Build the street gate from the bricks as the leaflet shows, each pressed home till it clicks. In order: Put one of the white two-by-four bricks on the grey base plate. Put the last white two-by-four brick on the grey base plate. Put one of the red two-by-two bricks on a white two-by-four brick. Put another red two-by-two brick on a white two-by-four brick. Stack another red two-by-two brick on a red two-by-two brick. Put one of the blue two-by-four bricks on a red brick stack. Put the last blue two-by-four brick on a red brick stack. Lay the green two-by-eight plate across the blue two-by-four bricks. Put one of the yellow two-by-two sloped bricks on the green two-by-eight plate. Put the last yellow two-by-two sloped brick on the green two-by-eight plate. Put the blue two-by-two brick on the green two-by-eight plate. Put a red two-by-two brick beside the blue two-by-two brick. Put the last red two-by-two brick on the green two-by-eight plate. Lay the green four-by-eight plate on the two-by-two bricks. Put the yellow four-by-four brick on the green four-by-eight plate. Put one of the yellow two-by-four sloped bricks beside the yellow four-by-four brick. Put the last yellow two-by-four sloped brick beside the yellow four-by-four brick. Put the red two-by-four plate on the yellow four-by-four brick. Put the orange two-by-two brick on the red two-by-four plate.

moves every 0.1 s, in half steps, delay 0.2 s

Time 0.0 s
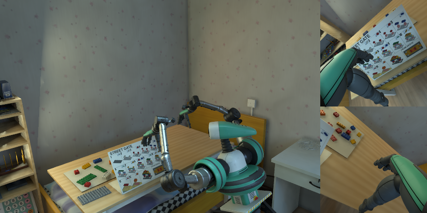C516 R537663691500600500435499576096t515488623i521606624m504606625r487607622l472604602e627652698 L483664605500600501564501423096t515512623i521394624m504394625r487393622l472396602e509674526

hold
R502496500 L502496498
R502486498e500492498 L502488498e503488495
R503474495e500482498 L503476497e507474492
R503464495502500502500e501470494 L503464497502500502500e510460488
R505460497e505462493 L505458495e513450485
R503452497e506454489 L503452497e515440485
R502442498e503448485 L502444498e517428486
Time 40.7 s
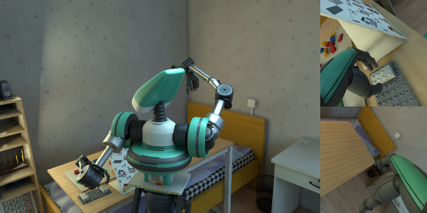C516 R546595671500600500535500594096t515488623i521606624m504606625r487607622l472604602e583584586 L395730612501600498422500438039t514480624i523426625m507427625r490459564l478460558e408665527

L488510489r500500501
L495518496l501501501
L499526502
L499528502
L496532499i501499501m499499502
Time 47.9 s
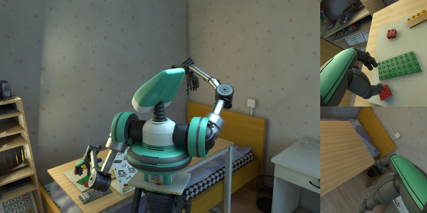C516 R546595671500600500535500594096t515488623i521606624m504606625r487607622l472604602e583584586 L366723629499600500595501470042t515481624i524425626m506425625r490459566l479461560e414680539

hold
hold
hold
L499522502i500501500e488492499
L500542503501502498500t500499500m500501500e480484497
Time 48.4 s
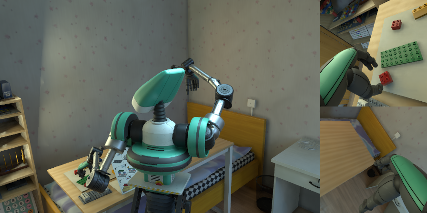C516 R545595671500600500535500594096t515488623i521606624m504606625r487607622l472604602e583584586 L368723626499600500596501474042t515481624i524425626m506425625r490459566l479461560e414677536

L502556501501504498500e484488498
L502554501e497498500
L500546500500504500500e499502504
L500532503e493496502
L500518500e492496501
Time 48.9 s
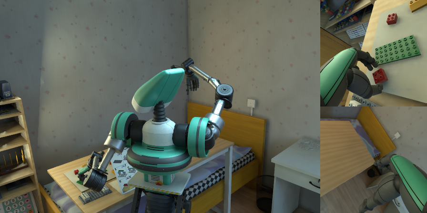C516 R545595671500600500535500594096t515488623i521606624m504606625r487607622l472604602e583584586 L368735626500600500596500471040t515481624i524426626m506426625r490459566l479461560e411675536

hold
hold
hold
hold
Lt500495500i500506500m500505500
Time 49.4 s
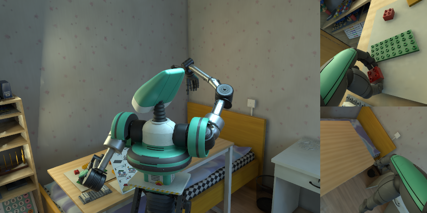C516 R545595671500600500535500594096t515488623i521606624m504606625r487607622l472604602e583584586 L368737626500600500596500471040t515481624i524426626m506426625r490459566l479461560e410675536

Lt500490500
Li500506500m500505500
Lt500497500i500505500m500505500
Lt500497499i500504499m500503499
Lt501484496i499509498m499508497r500500498l500499498
Lt503472491i498513496m499512495r500500497l501500497
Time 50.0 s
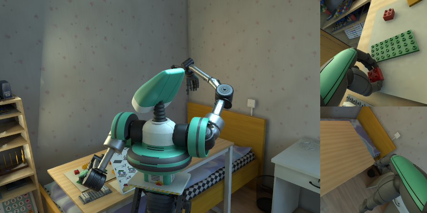C516 R545595671500600500535500594096t515488623i521606624m504606625r487607622l472604602e583584586 L368737626500600500596500471029t515476624i524433626m507431626r490459566l479461560e410675536

Lt503469489i498514495m499513495l501499497
Lt503469489i498517495m500515495r500500497l501499497
Lr500500497
Lt503470489l500500498
Lt503472490i498515496m499513495r500500497l500500498
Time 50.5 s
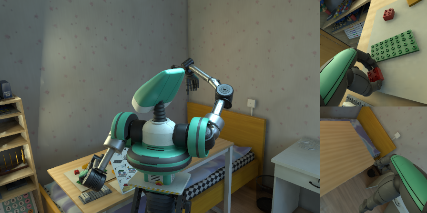C516 R545595671500600500535500594096t515488623i521606624m504606625r487607622l472604602e583584586 L368737626500600500596500471026t515474624i524433626m507432625r490459561l479460555e410675536

Lt503475491i498513496m499512495l500500498
L500498500t502478493i498511496m499510496r500499497l500499498
L500490500t502480494i498511497l500499498
L500480500m500509497
L498470499t502478493m500510496r499499499l500499499
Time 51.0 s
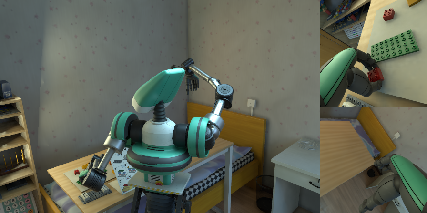C516 R545595671500600500535500594096t515488623i521606624m504606625r487607622l472604602e583584586 L368736626500600500596500471027t515474624i524433626m506432625r491459557l479459552e410675536

L498460499500498500500i499512496
L498442499500488500500
L501426498500476500500t502477493i498513496m499511496r500499499e492504514
L501410498500466500500t503475492m499512496e490510527
L500402493498460499500t503474491i498514496e488514536
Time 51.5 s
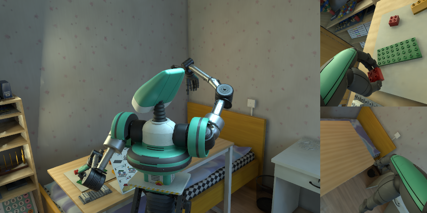C516 R545595671500600500535500594096t515488623i521606624m504606625r487607622l472604602e583584586 L368723626500600500598500481026t515474624i524433625m506432625r490458556l478458551e409674536

L500406473498458499500e496512525
L502422447498456499500
L506452419498456499500
L507480400498458499500
L506502392497458500500e557492440
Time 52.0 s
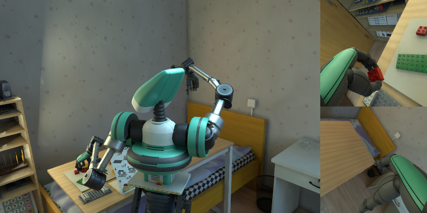C516 R545595672500600500535500594096t515488623i521606624m504606625r487607622l472604602e583584586 L369704615501600500599499517026t515473624i524433625m506432625r490457556l478458551e410677539

L507516398499458502500t502475492e559490444
L506546422499458502500e543490460
L503576450498458499500e510486477
L500594477498458499500t502476492i498513496e489494502
L499594492498462499500e494514521
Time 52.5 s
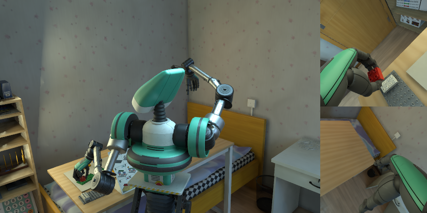C516 R546595671500600500535500594096t515488623i521606624m504606625r487607622l472604602e583584586 L371712596500600500588500547026t515474624i524433625m506432625r490457556l478458551e422675527

L502580501500472500500e507526528
L502560501500482500500
L502530501
L503512500
hold
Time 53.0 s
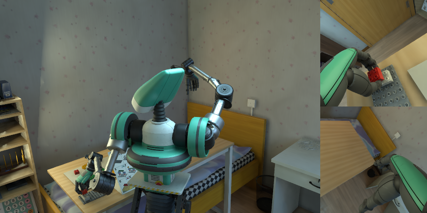C516 R545595672500600500535500594096t515488623i521606624m504606625r487607622l472604602e583584586 L371730595500600500575500566026t515474624i523433625m506432625r490457556l478458551e422678532

hold
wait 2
L503500500499506502500
L508500499500510503500
L507502498
L504504498500504500500
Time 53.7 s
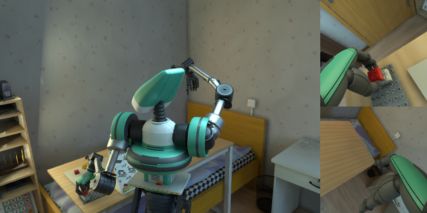C516 R545595671500600500535500594096t515488623i521606624m504606625r487607622l472604602e583584586 L372730594499600500577501564026t515474624i523433625m506432625r490457556l478458551e423678531

L500506497
L500506497
L501508498
L500510500
L500508500
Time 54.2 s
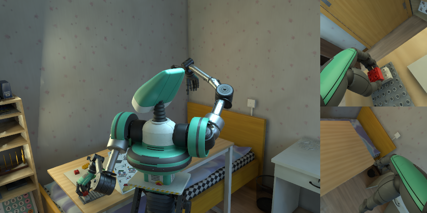C516 R545595671500600500535500594096t515488623i521606624m504606625r487607622l472604602e583584586 L372732594499600500579501561026t515474624i523433625m506432625r490457556l478458551e423677530

hold
hold
hold
L502510501
L502512501
L502518501
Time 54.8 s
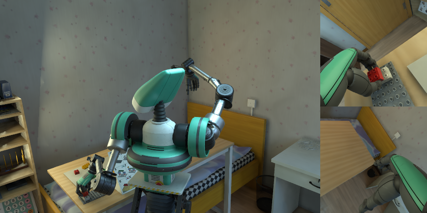C516 R546595671500600500535500594096t515488623i521606624m504606625r487607622l472604602e583584586 L372732594499600500579501561026t515474624i523433625m506432625r490457556l478458551e424677530

L502522501t502475491i499514496m500512495
hold
Lt503473491m499513495
Lt503471490i498516495m499514495
Lt503470490
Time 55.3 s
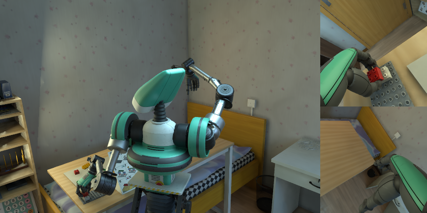C516 R546595671500600500535500594096t515488623i521606624m504606625r487607622l472604602e583584586 L372733594498600500579501562026t515473624i524433625m506432624r490457556l478458551e424678530

Lt503470489
L502512501t501484496i499508498m500507498
L502502501t500500499i500500501m499500500
L500498500t500501500i500499500m500499500
Lt500502500i500499500m500499500
Lt500501500i500498499m500498500
Lt500502500i500497500m500497500
